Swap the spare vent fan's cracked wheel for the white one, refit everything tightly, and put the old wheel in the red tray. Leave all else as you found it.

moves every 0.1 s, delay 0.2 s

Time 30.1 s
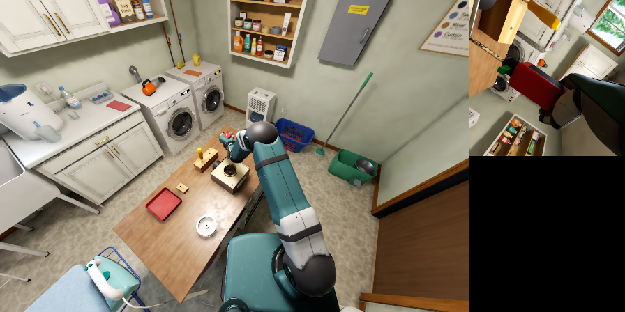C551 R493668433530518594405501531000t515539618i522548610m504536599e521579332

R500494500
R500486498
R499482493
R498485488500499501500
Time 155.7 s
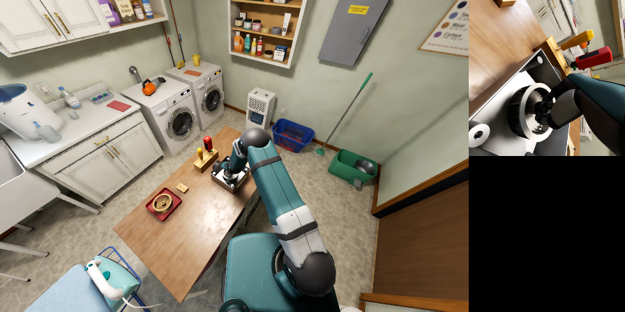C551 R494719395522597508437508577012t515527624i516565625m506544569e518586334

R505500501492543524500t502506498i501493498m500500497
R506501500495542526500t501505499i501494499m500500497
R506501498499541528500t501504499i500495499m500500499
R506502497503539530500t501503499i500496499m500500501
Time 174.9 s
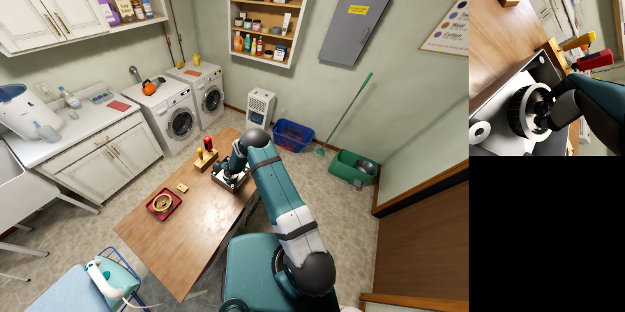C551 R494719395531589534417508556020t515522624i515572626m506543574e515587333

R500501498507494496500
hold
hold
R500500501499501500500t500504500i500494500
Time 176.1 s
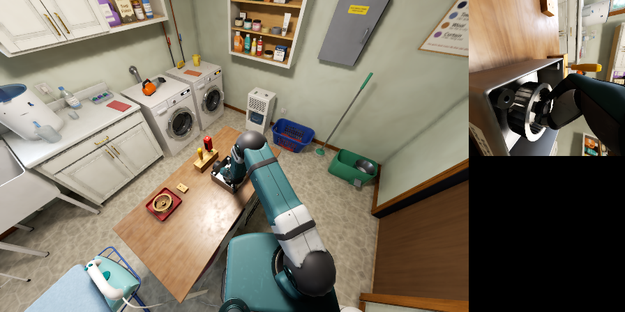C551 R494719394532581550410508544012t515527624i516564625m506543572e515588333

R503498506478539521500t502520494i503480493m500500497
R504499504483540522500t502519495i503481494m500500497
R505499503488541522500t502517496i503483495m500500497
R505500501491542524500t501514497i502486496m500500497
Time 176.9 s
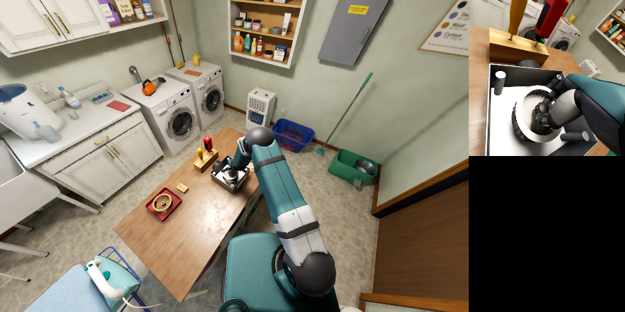C551 R494719395477597493501508600012t514527624i515565625m507543565e522587336

R505504495511530533500t502506499i501494499
R503503496508517521500
R501501498503505507500i501493498
R500500499501501501500
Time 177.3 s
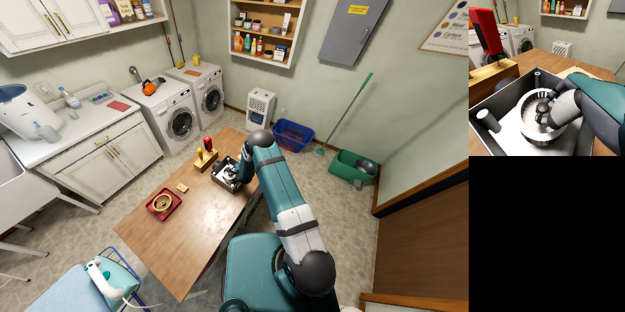C551 R495720394439576523544509589013t515527624i515566626m507544564e522594338

R500500500t501505499
Rt501504499i500495499
R500500500499499499500t500501500i500499500
R499499501498497495500t500499500i500501500
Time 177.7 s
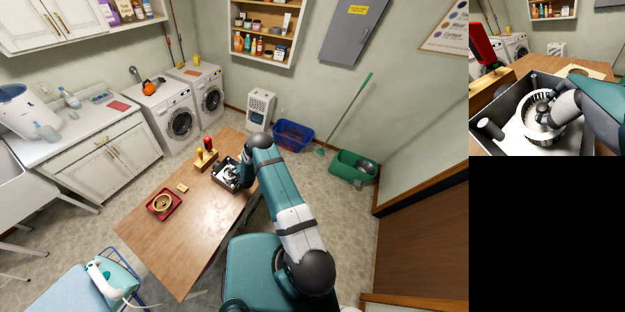C551 R495720394437574525546508589013t515527624i515566625m507544564e522594338

R497498503494486483500t500497500i500503500
R496497504490473471500t500496500i500505500
R495496504491465467500i500504500
R494496503495461468500i500503500m500499503
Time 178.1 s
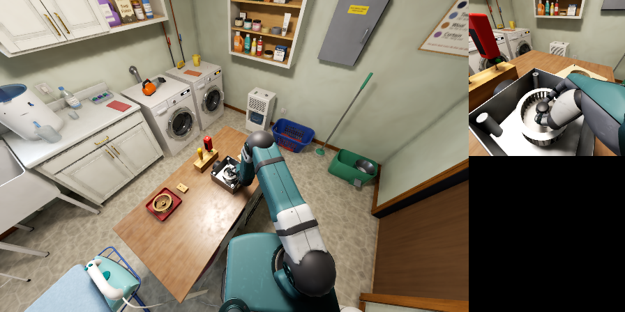C551 R495720395449585512533507594016t515525624i515568625m507544564e522589337

R494497502500458471500m500500506
R494498500504457473500m500500506
R495499499508457475500m500500506
R495500497512457477500m500500504
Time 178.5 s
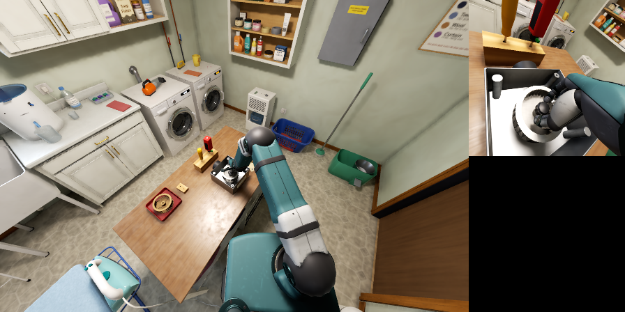C551 R494719395495599491477508597020t515522624i515572626m507544568e520586335

R496501495517458478500
R497502494522460479500m500500502
R498504493527463480500
R500504493529468482500
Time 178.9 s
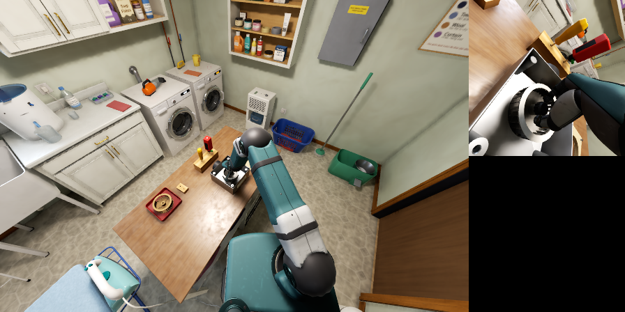C551 R494719395528594521425508566021t515522624i515572626m507544573e516586333

R501502496519482489500
R500501498507494496500
R500500500
hold
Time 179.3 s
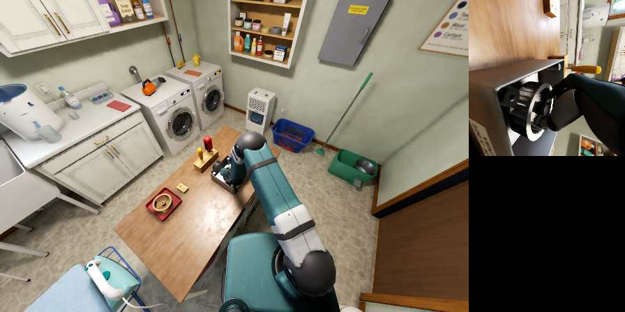C551 R494720394531574560408509537021t515522624i515572626m507543574e514590334

Rt500505500i500494500
R500500500499501500500
R500500501498502501500
R500499501497502501500i500497499
R500499501497502501500t501510498i501489497m500500498
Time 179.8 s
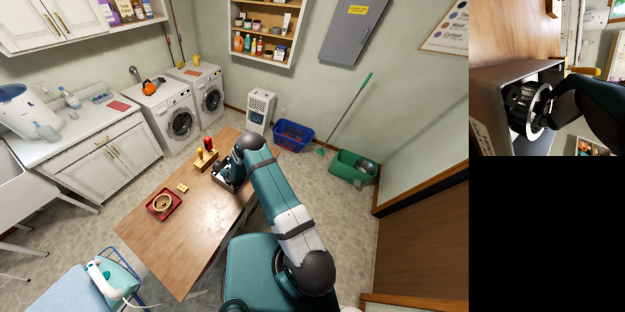C551 R494720394531574559408509537015t515525624i515567626m507543574e514590334

R500499501497502501500t502519495i503481494m500500497
R500499501495504503500t502522493i503479493m500500497
R501498503486515509500m500500497
R501497505476528516500t501519494i502483494m500500497
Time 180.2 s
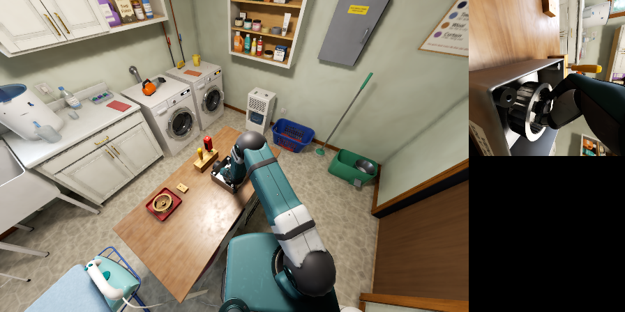C551 R494719394532578554409509540012t515527624i516565625m507544572e515589334

R502497506475536520500t502516496i503485496m500500497
R503498506478539521500t502514496i502487496m500500497
R504499504483540522500t502512497i502489497m500500497
R505500503487542523500t502509498i501491498m500500497
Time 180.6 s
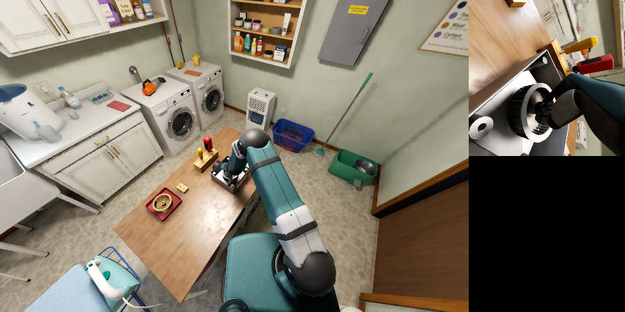C551 R494719395524596513432507573012t515527624i516565625m507544568e518586334

R505500502491542524500t501508498i501492498m500500497
R505500500495541525500t501507498i500493498m500500497
R506501498499541528500t501506499i500494499m500501498
R506502497503539530500t502506499
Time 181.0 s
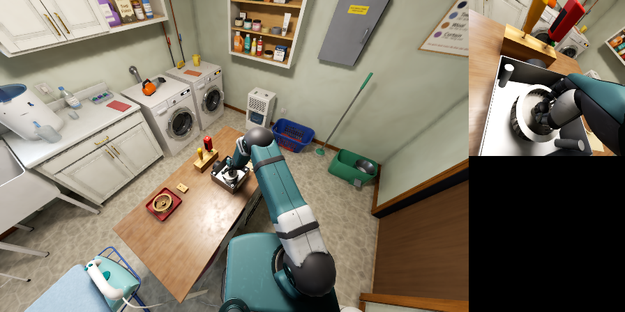C551 R494719395489599490485508599012t514527624i515565625m507544565e521586335

R506504496508535533500t502508498i501492498
R505504495511530533500t502507499
R504503496508518522500t502505499i501495499m500500501
hold
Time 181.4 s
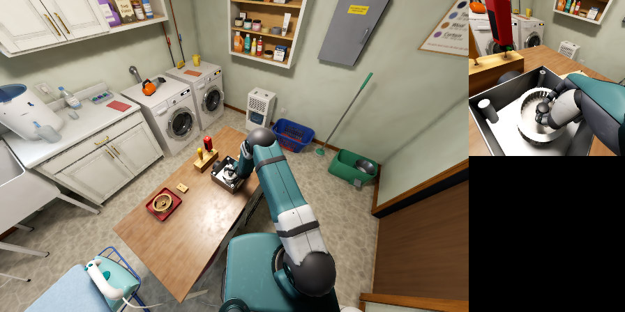C551 R495720395445582515537508592013t514527624i515566625m507545563e522592338

Rm500500502
hold
R500500500t501504499i501496499
R500500500500499499500t500501500i500499500m500500499
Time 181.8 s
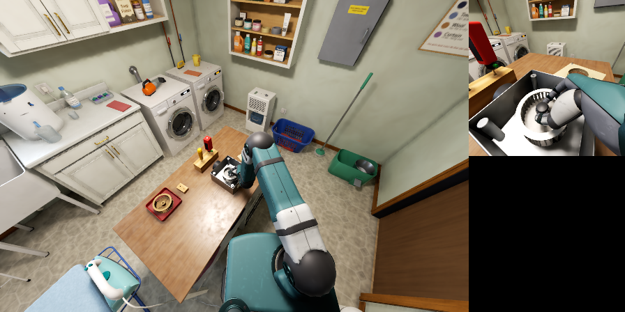C551 R495720394437574525546509589013t515527624i515566626m507545565e522594338

R499499501498497495500t500499500i500501500
R497498503493486483500t500497500i500503500
R495497505490473470500t500495500i500505500
R495496504492465467500
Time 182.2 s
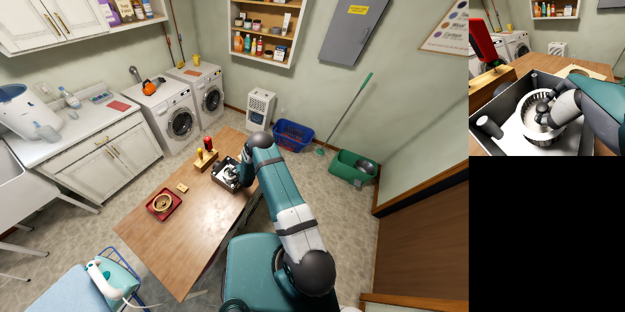C551 R495720394441578520542508591015t515526624i515567626m507545564e522593338

R495496503495461469500t500498500i500503500m500499504
R494497502500459471500m500500506
R494498500504457473500m499500506
R495499498508457475500m499500506
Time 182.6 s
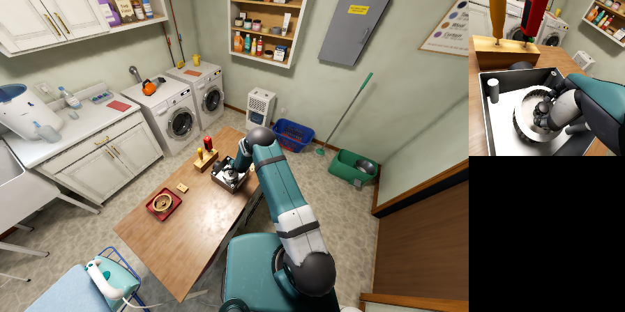C551 R495719395489599491485507599021t515522624i515572626m507544567e521586335

R495500497512457476500
R495501495517458477500m500500503
R497502494521460479500m500500502
R499503493527463480500
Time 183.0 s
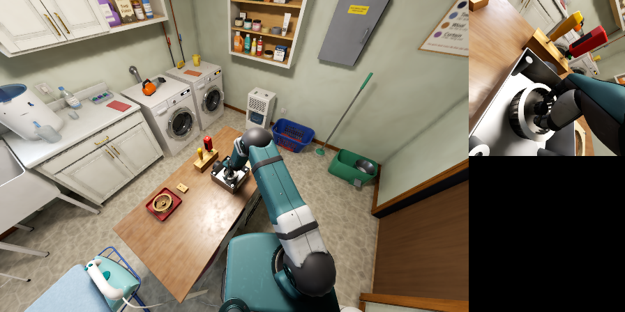C551 R494719395526596515430508571021t515522624i516572626m506544573e517586334

R500504493529468482500
R500502496519482489500
R500501498507494496500
hold
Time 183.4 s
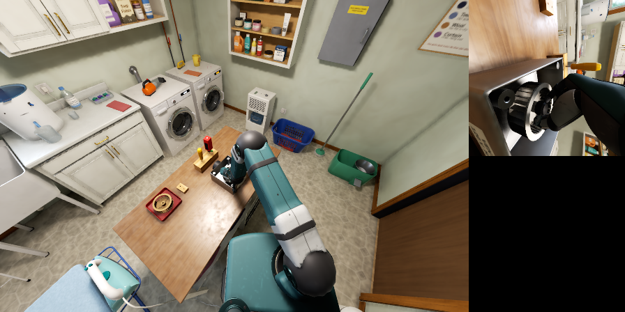C551 R494720394532576557408509539021t515522624i516572626m506543574e515589334

hold
R500500501499501501500t500505500i499494500
R500500501498502501500
R500499501497502501500t500505500i500494500
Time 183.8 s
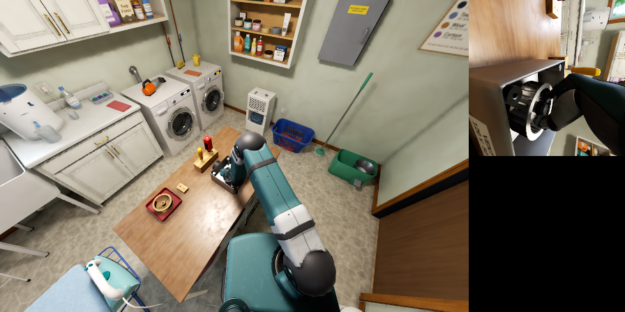C551 R494720394531574560408509537020t515523624i515571626m506543574e514590334

R500499501497502501500i500495499
R500499500497502501500t501509498i502489497m500500498
R500499501495504503500t501516496i502484495m500500497
R501499504485515509500t501514496i502487496m500500497
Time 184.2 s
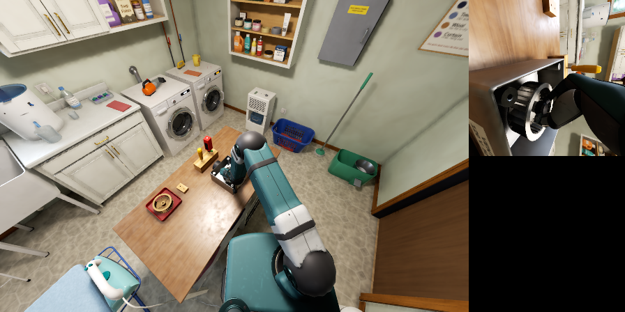C551 R494719394532577556409509540013t515526624i515566625m506543574e514589334

R501498505476528516500m500500497
R502497506475536520500t502512497i502489497m500500497
R503498506478539521500m500500497
R504499504483540522500m500500497
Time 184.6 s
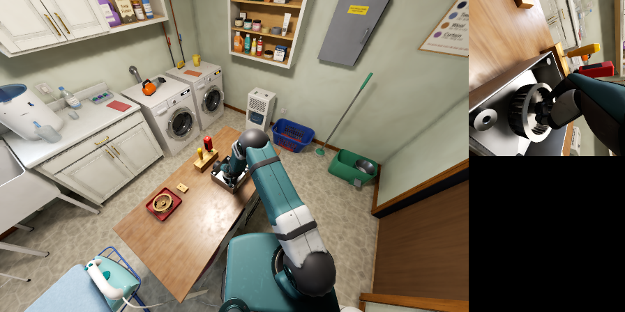C551 R494719395527594519427507568012t515527624i515565625m506544570e517586334

R505499503488541523500i501489497m500500497
R505500501491542524500t502511497m500500497
R505501500495542526500t502510498i501490498m500500497
R506501498499541528500
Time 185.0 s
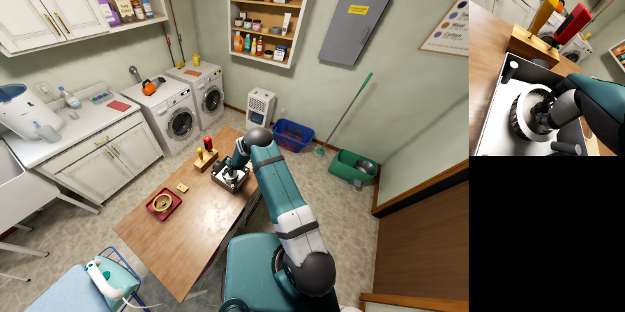C551 R494719395494599491478508597012t515527624i515565625m506544566e520586335

R506502497503539530500t502509498i501491498m500501498
R505504496508536533500t502507498i501492498
R505504495511530533500t502505499i501494499
R503503496508517521500t502504499i500496499m500500501
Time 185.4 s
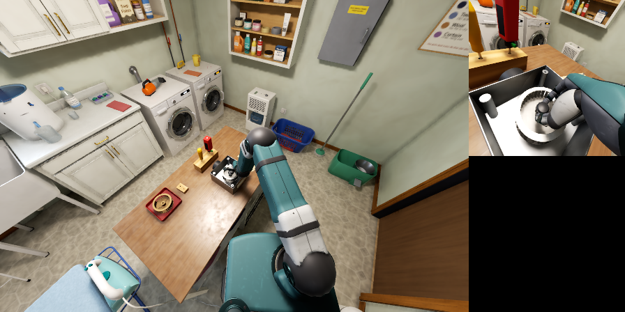C551 R495720395450586511533508594013t514527624i515565625m506545563e522590337

R501501498504506508500t502503499i500497499m500499503
Rt501503500m500499504
Rt502504500i501496499m500500504
Rt501504499i501495499m500500502
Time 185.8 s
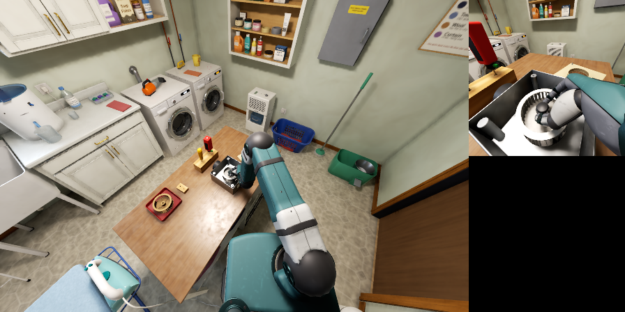C551 R495720394437573526546508589013t515527624i515567625m506544566e522594338

R500500500499499499500t500501500i500498500m500500499
R499499501498497495500t500499500i500501500m500500498
R497498503494486482500t500496500i500503500m500500498
R496497505490473470500t500496500i500504500
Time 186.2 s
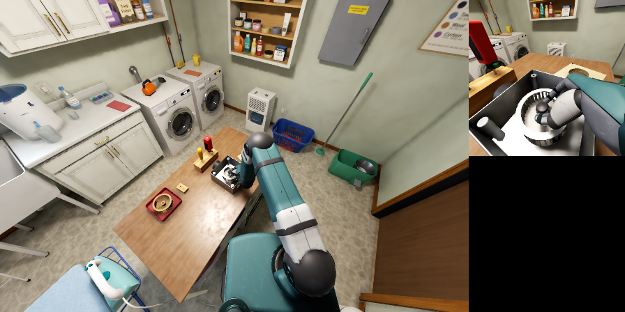C551 R495720394439576523544508589014t515526624i515567626m506544566e522594338

R495496505491465466500
R495496503495462469500i500503500m500500503
R494497501500459471500m500500506
R494499500504457473500m500500506
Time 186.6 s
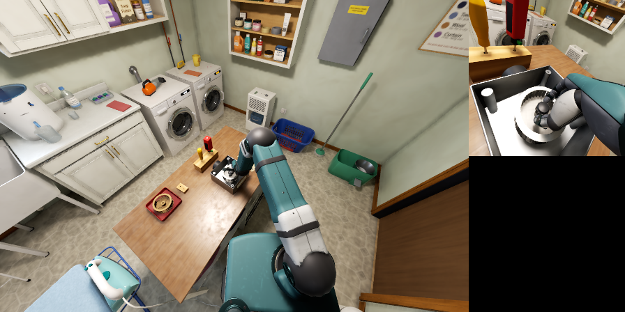C551 R495720395472596495507507599019t515523624i515571626m506544565e522588336

R495500499508457475500m500500505
R495500497512457476500m500500502
R496500495517458478500m500500502
R497502494521460479500m500500502
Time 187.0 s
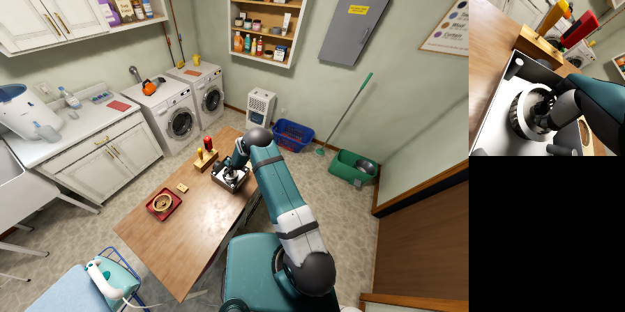C551 R494719395519598504442508581021t515522624i515572626m506543572e518586334

R498503493527463480500i500499500
R499504493529468482500
R500502495519482489500
R501501498507494496500
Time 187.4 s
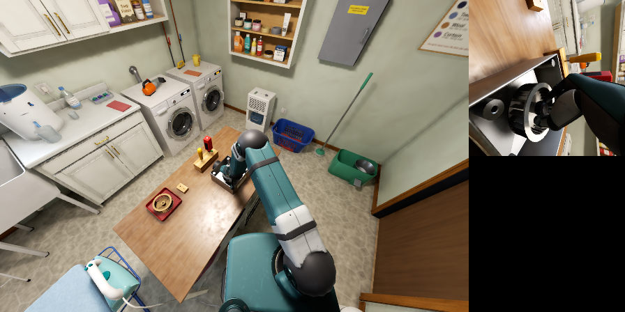C551 R494720394532578554409508541020t515522624i515572626m506543574e515589334

hold
hold
R500500500499501501500t500505500i500494500
R500500501498502501500
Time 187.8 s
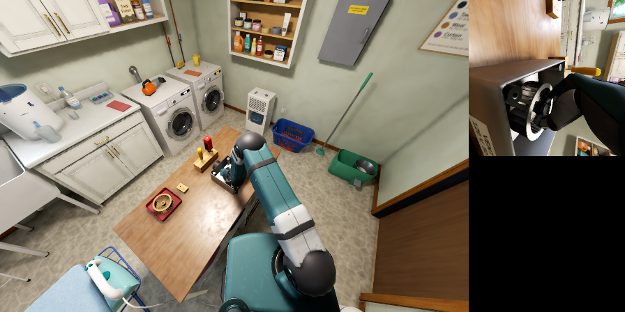C551 R494720394531573560408509537020t515522624i515572626m506543574e514590334

R500499501497502501500t500505500
R500499501497502501500t500506499i500493498m500500499
R500499501497502501500t501512497i502487496m500500497
R500499501495504503500t501516495i502484495
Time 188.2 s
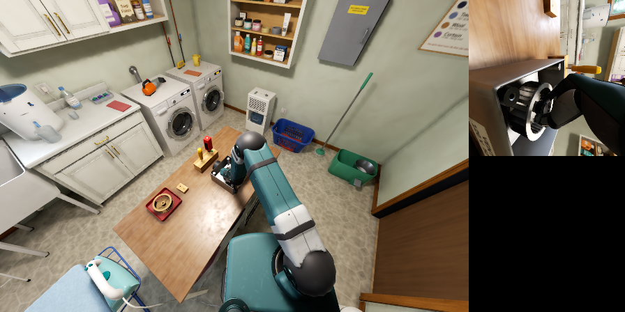C551 R494720394532576557408509539013t515526625i515567626m506543574e514590334

R501498503485515509500t501514496i502487496m500500497
R501497505476528516500t501514496i502487496m500500497
R502497506475536520500i502486496m500500497
R503498506479539521500t502514496m500500497
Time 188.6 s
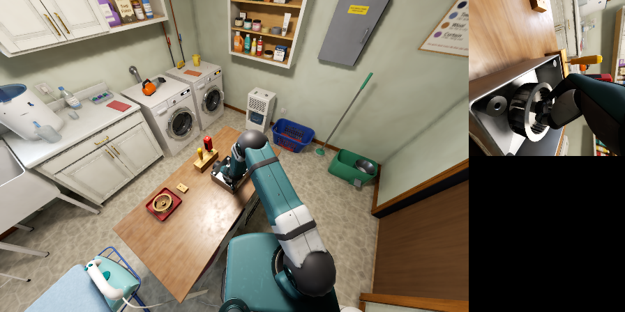C551 R494720395531590531419508558012t515528624i516565625m507543570e516587334

R503499504483540522500
R504499503487542523500m500500497
R505500502491542524500
R505500500495542526500t502513497i502487497m500500497
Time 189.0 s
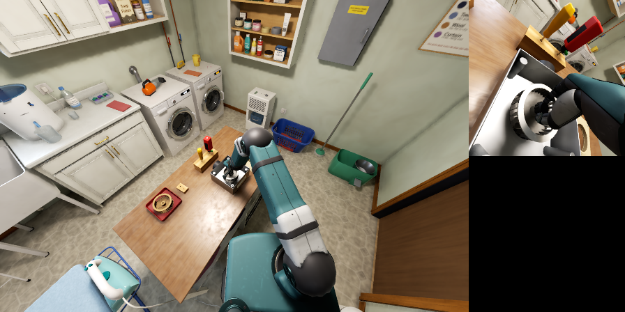C551 R494719395505600493464508593012t514527624i515565625m507543567e520587335

R506501498499541528500i502488497
R506502497503538530500m500501498
R505503496508535533500t503511497i501490497
R505504495511530533500t503508498i501492498m500501499
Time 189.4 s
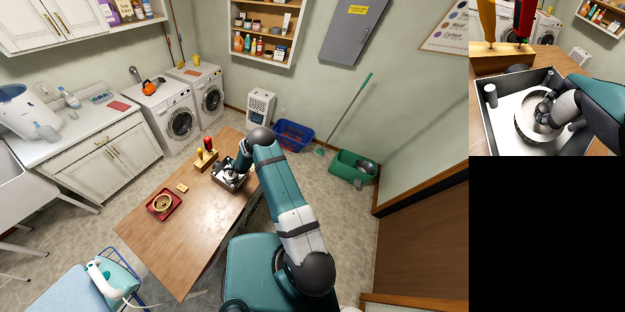C551 R495720395460592501521508597012t514528624i516565625m507544564e522588336

R503503496508517521500t503506499i500494499
R501501498503506508500
Rm500500501
Rt502506499i501494498
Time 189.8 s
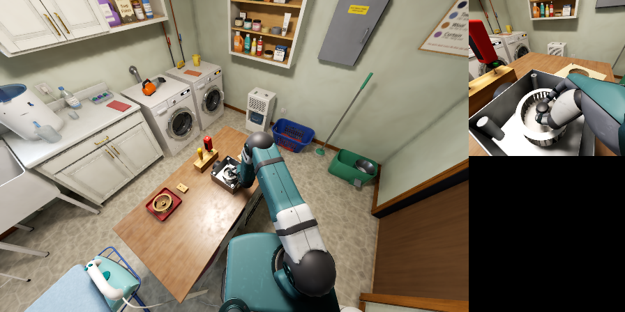C551 R495720394437574525546509589013t514527624i515566626m507545563e522594338

Rt502503499i501496499
R500500500500499499500t500501500i500499500
R499500501498496495500t500499500i500501500m500500499
R497498503494486483500t500497500i500503500
R496497505490474471500t500495500i500505500
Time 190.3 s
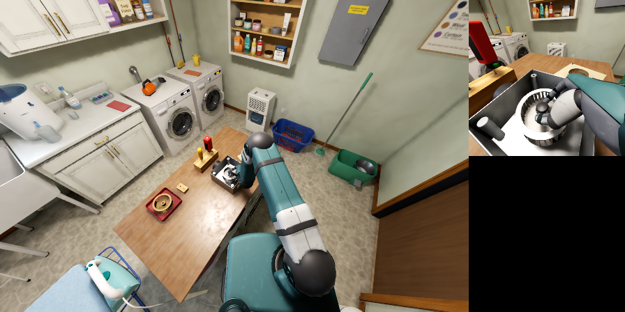C551 R495720394439576523544508590014t515526624i515567626m507545564e522594338

R495496505491465467500t500495500i500505500m500499505
R494496503495461468500t500498500i500503500m500500506
R494497501500458471500m500500506
R494498500504457473500m499500506
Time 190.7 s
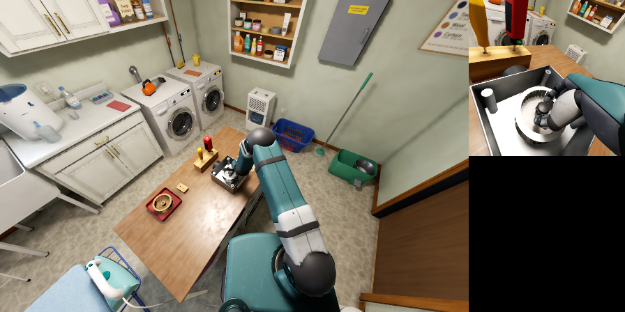C551 R495720395477597493500507600021t515522624i515572626m507544567e522587336

R495499499508457475500i500499500m499499505
R495500497512457476500m500500502
R496501495517458478500m500500502
R497502494521460479500
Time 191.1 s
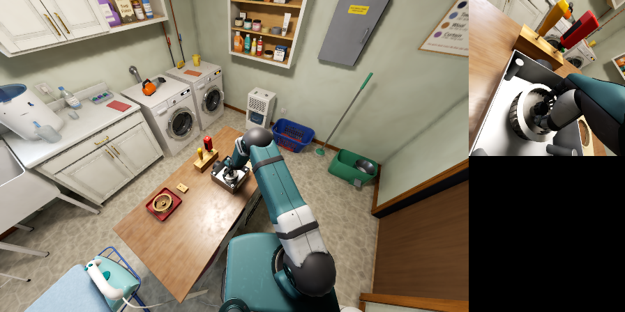C551 R494719395519598504442508581021t515522624i515572626m506543573e518586334

R498504493527463480500
R499504493529468482500
R500502496519482489500
R501501498507494496500
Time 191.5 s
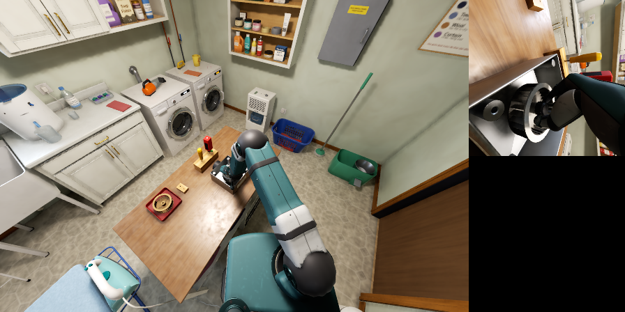C551 R494720394532582548411508546020t515522624i515572626m506543574e515588334

hold
hold
R500500500499501501500t501505500i500494500
R500499501498502501500
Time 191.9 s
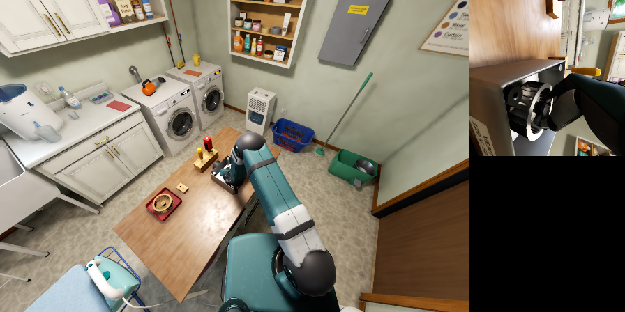C551 R494720394531573560407509537020t515522624i515572626m506543574e514591334

R500499501497502501500
R500499501497502501500i500496499
R500500501497502501500t501510498i502488497m500500498
R500500501495504503500t502518495i503481494m500500497
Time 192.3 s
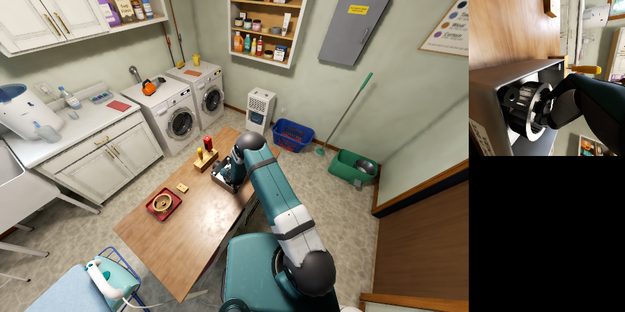C551 R494720394532576557408509539014t515526624i515567626m506543574e514590334

R501498503485515509500t501519494m500500497
R501497505475528516500t501518495m500500497
R502497506475536520500t501515496i501485495m500500497
R503498506479539521500t502514497i501487496m500500497
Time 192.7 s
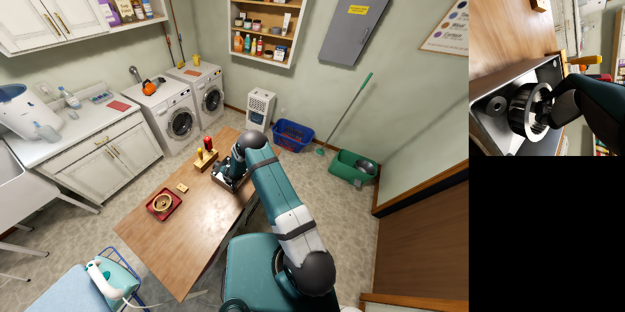C551 R494720395531590531418508557012t515527624i516565625m506543571e516587334

R504499504483540522500t502512497i501489497m500500497
R505499503487542523500t502510498i502491498m500500497
R505500501491542524500t502507498i501493498m500500497
R505501500495541525500t501505499i500495499m500500497
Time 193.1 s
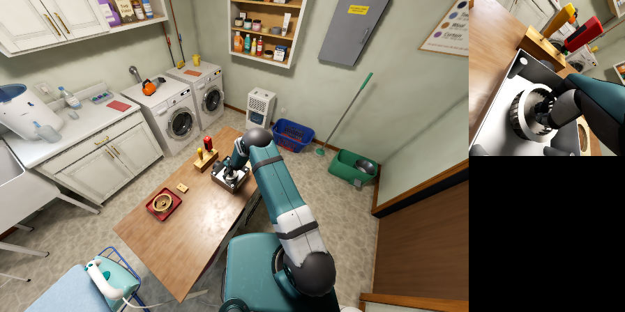C551 R494719395509599496457508590012t515527624i515565625m506544567e519587334

R506501498500541528500t502504499i500496499m500501499
R506502497504539531500t502505499i501495499m500501501
R505504496508535533500
R505504495511530533500t502506499i501493499
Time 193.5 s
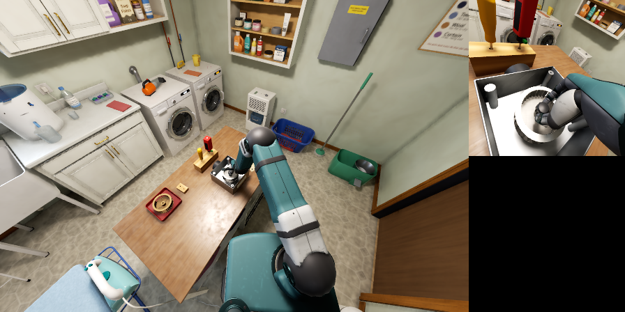C551 R495720395460592502521507597013t515527624i515566625m506544565e522588336

R504502496508517521500t502508498i501491498m500500499
R501501498503506508500t502509498m500500498
Rt502508499i501492498
Rt502506499i501493498
